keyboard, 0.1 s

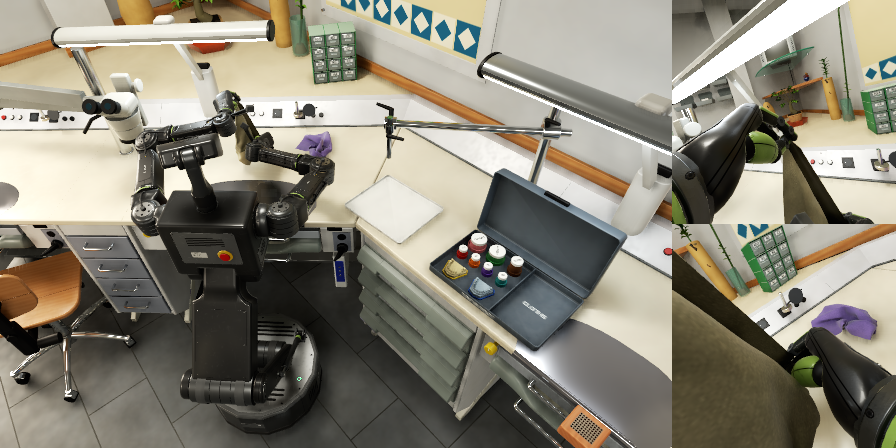R -413 1111 1619, -55 50 67, 77 0 63, 0, tips 12 61 116, 20 50 124, 5 40 117, -10 43 56, -22 42 51. L -447 896 1561, 10 62 78, 38 70 -60, 0, tips 19 -54 119, 31 -56 126, 5 -43 120, -10 -43 56, -22 -42 51. Base. Camera 1235, -4 71 70, 100 6 0

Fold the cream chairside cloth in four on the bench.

R> d6 r4 w1 k1 q2 l1 L> a4 r2 w4 k1 e1
